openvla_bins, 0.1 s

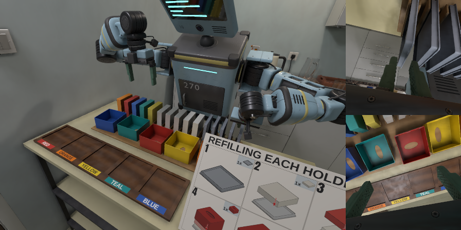R -127 -145 676, 5 86 51, 85 23 -47, 110. L 312 49 725, 25 40 88, -89 -27 37, 22. Base. Camera 1339, 5 -87 -49

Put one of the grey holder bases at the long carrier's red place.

122 131 126 132 140 122 167 128 135 132 128 128 128 51 128 128 128
